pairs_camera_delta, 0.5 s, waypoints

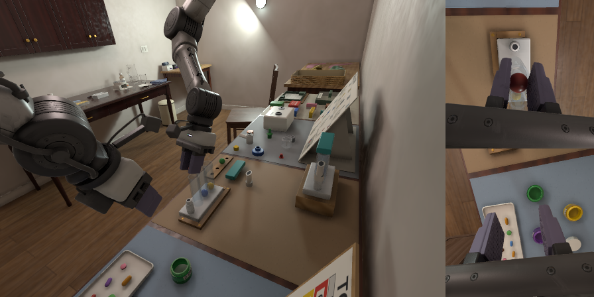R -145 89 379, 27 60 75, 88 16 -45, 46. L -87 51 589, -22 97 12, -77 -25 59, 23. Base. Camera 470, -8 -88 -47

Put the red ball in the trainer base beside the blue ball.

R: position x=+0 y=+0 z=+0 | L: position x=-2 y=+9 z=+4 rotation rx=-0.1 ry=+0.1 rz=+0.2 grip=+31 | base forward=+0 left=+0 turn_left=+0.0
